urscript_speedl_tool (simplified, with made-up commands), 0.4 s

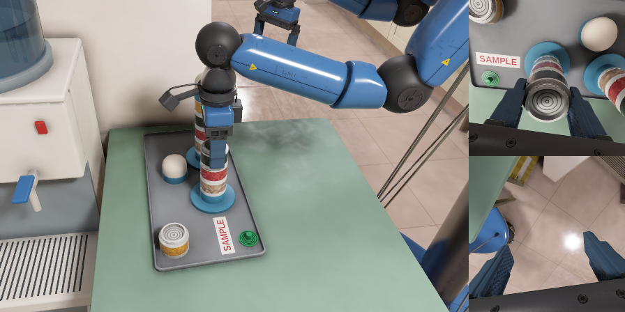R 134 468 1057, -9 100 -2, -82 -6 57, 94. L -9 495 613, 0 100 0, -15 0 99, 54. Base. Camera 625, 4 63 77, 100 -6 0

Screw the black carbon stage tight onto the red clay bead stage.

right: speedl(in_tool([0.000, 0.000, 0.000, 0.00, 0.00, 0.00]), a=5)
right: rq_move(0)
left: speedl(in_tool([0.000, 0.000, 0.000, 0.00, 0.00, 0.00]), a=5)
left: rq_move(68)
set_base([0.000, 0.000, 0.000])
